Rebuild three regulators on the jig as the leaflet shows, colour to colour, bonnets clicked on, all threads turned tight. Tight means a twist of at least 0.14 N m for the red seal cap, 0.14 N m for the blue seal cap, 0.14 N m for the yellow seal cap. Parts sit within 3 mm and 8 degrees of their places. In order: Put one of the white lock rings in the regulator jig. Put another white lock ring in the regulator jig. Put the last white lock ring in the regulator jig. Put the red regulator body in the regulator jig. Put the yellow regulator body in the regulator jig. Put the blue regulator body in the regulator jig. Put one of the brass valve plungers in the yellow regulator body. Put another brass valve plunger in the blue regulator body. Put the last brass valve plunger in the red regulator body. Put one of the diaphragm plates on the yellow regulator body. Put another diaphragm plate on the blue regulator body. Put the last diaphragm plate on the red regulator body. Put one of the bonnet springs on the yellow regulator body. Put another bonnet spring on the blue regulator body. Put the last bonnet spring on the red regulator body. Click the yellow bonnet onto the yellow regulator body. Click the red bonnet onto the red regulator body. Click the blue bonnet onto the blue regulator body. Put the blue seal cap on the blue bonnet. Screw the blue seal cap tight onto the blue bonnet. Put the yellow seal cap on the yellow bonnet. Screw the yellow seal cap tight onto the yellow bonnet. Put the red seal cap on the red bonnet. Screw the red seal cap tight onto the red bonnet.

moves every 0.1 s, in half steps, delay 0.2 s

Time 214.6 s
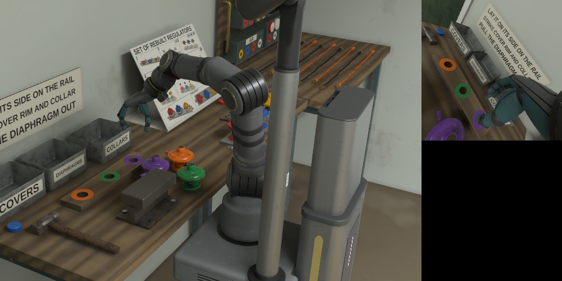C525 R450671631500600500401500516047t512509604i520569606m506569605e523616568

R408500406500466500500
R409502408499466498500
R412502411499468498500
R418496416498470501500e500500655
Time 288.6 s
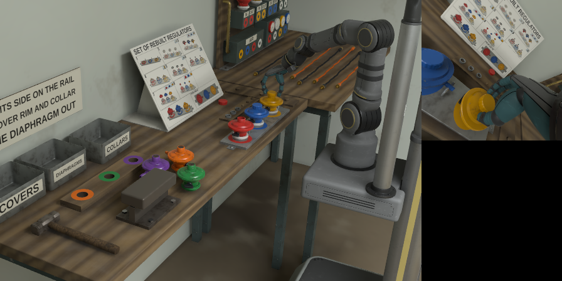C525 R564689761501600499409501541040t512513604i520566606m506566605e626614691

R500498503501372502500
R500500503500372500500
R500500500500372500500
R500500500500372500500e456540590
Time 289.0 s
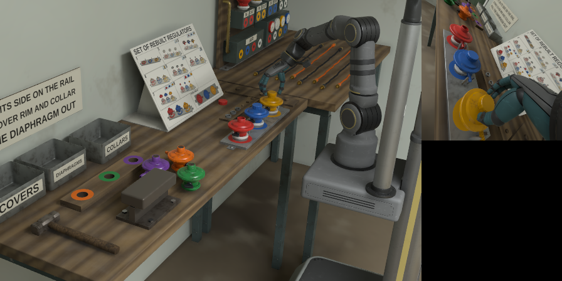C525 R564688762500600500410500456040t512513604i520566606m506566605e618616706

R500500500500374500500
R501500502500374500500
R500500500499382498500
R497500500499396498500
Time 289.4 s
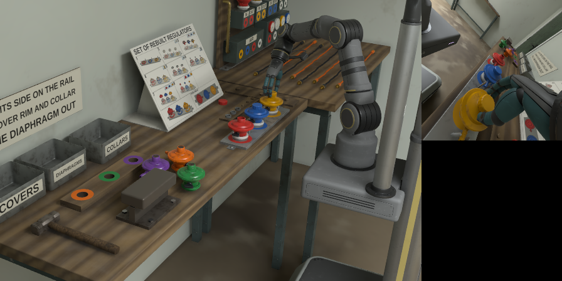C525 R564688762500600501467500406040t512513604i520566606m506566605e610623721

R497500500499424498500
R500500500500458500500
hold
hold
